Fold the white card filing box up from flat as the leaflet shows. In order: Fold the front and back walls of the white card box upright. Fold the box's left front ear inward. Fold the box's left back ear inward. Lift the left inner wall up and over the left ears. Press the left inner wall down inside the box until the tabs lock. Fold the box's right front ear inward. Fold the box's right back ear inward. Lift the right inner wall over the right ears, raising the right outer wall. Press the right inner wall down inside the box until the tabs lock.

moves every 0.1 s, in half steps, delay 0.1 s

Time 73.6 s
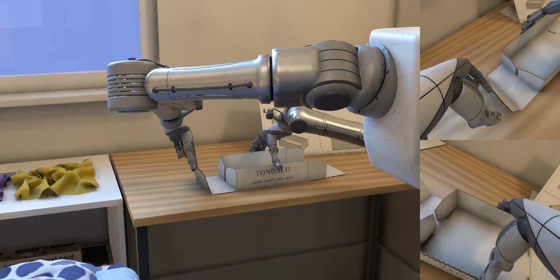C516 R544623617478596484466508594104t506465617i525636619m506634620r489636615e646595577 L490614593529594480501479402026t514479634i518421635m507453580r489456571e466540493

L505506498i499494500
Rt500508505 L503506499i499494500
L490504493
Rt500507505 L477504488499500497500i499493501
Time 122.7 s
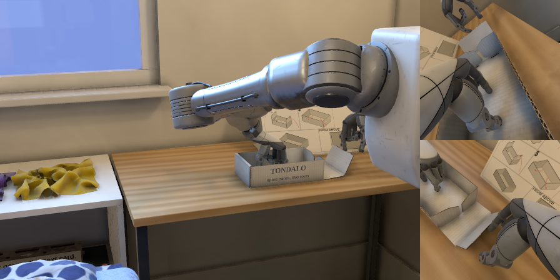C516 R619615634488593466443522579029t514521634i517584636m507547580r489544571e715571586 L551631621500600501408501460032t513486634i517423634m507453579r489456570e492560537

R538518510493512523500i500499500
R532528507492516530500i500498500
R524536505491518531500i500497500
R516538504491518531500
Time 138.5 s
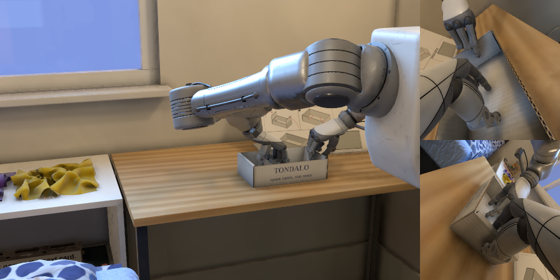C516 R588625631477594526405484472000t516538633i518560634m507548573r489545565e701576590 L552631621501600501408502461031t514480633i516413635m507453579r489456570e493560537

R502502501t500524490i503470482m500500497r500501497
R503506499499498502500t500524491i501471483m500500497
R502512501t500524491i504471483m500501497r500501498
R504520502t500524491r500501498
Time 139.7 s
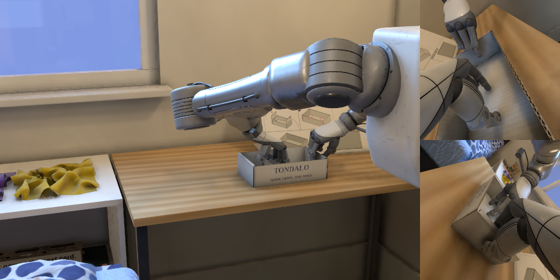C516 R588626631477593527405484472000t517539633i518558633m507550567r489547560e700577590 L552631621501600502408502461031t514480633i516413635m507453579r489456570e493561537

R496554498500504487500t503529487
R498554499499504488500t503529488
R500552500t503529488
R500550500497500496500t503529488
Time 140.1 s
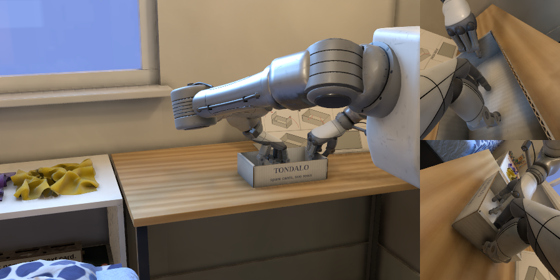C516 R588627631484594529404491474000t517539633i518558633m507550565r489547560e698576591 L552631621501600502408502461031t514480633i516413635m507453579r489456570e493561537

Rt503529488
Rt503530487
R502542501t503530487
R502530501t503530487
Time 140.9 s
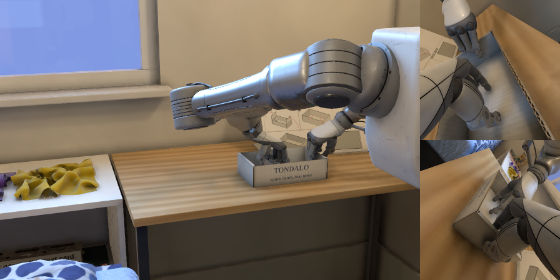C516 R588627631485595528404493474000t517539633i518558633m507549566r489547560e698576591 L552631621501600501408502461031t514480633i516413635m507453579r489456570e493561537

L496528496
R502502501501502498500i500499499 L498524495
R502496501499502497500 L500516496
R500490500i500499499m500499501r500500501 L504504497
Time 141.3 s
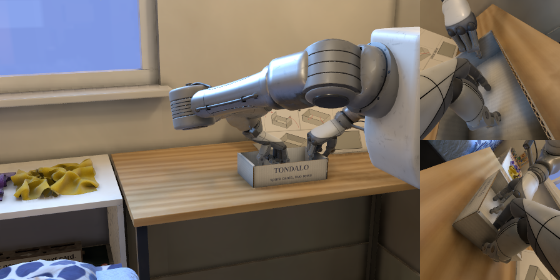C516 R588627631486595528404494474002t516537633i518561634m507550565r489547560e698576591 L552631621501600501408502461031t514480633i516413635m507453579r489456570e493561537

R500482500502500496500t499496500i500502499m500499502 L504476497
R501474498503502495500t498492500i499509500r500498504 L500436496
R500466496503502495500t499495501i499507501m500500502 L493404492504498497500t499502500
R501458494503502495500t499494501i499508502m500498507r500498505 L482396487504496496500i500499500m500500501r500501501
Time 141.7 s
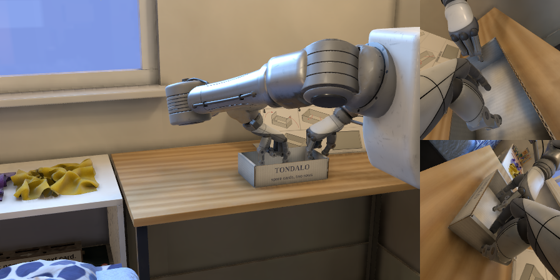C516 R588623632490595529403497475010t516532633i517566634m507549567r489545563e698574592 L552623622502600501408502461036t513485634i516413636m507453579r489456570e491557536

R502450496500504500500i499506501m500499505r500499505 L468402484508490493500t499503500i500498500
R507442499497508505500t499494500i500508500m500499508r500499505 L453408481513482487500i500497500m500500501r500500501e450462444
R513442500495512511500t500498500i500503500r500500504 L439422474517478484500t499503500i500497500r500500501
R518448500494516513500t499496500i500504500m500501504r500500502 L425434467520476483500
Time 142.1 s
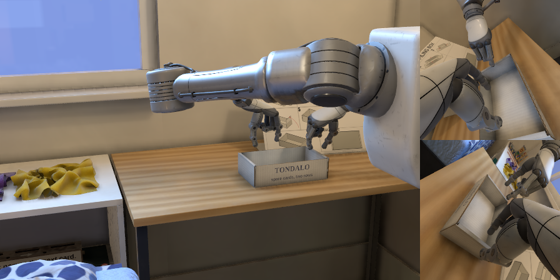C516 R589611632490595529402496480019t515526634i517576635m507547575r489544569e700569594 L544602619508599510413512452040t512488634i516410636m507453580r489457571e481548527

R520458501493518514500m500500502r500500501 L415450464520474483500t499503500i500497500
R521462502492518516500t499494500i500506500m500500502 L407466463520474483500
R526464502491518518500t500497500i500503500m500500502 L415482464517478484500t499502500e467492410
R530466502494518517500t499495500i500505500m500500502 L429494472513482487500
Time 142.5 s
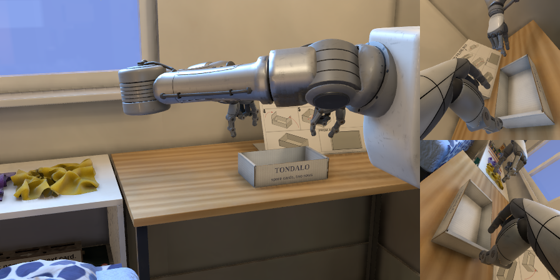C516 R593602632483595525402484494026t514521634i517581635m507547579r489544571e706568591 L526592612516595526425530440045t512491634i516407636m507453580r489457571e470544505

R534466503494518517500t500497500i500502500 L453498481509488491500
R536470504492518516500t499495500i500505500
R536472504492518516500t500498500i500502500
R538472503494518517500t499495500i500505500
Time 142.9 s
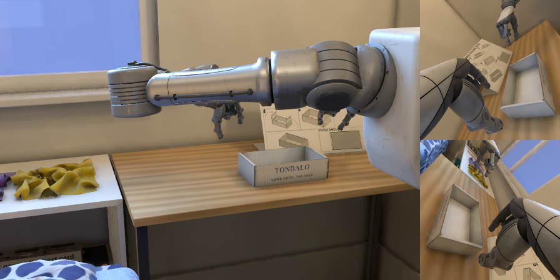C516 R601594633473594523405470510034t513516634i516585635m507547580r489544571e717570585 L518591609520592533431537437045t512491634i516407636m507453580r489457571e466543494

R530480502496514513500t499493500i500507500 L501500498
R514490498t499492500i500507500
Rt499495500
R500500500
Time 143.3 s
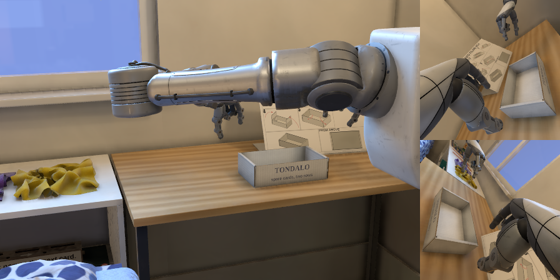C516 R604591633469592523408465517044t512509634i516592635m507547580r489544571e721571582 L518591609519592533431537437045t512491634i516407636m507453580r489457571e466543494

hold
hold
hold
R503496495 L502498496
L500500496
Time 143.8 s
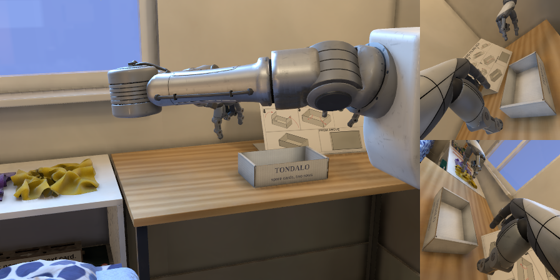C516 R604591634469592523408465517046t512508634i516593635m507547580r489544571e721571583 L518591609520592533431537437045t512491634i516407636m507453580r489457571e466543494

hold
hold
hold
hold
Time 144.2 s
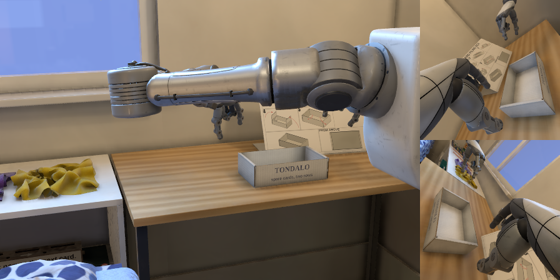C516 R605591633469592523408465517046t512508634i516593635m507547580r489544571e721571582 L518591608519592533431537437045t512491634i516407636m507453580r489457571e466543494

hold
hold
hold
hold
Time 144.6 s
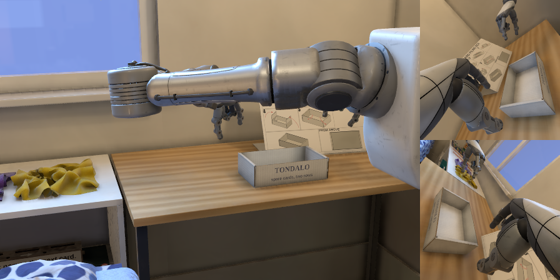C516 R605591633469592523408465517046t512508634i516593635m507547580r489544571e721571582 L518591608519592533431537437045t512491634i516407636m507453580r489457571e466543494

hold
hold
hold
hold
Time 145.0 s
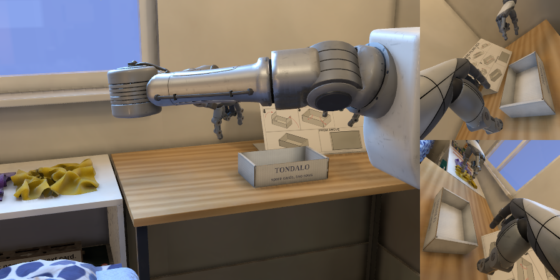C516 R605591633469592523408465517046t512508634i516593635m507547580r489544571e721571582 L518591608519592533431537437045t512491634i516407636m507453580r489457571e466543494

done
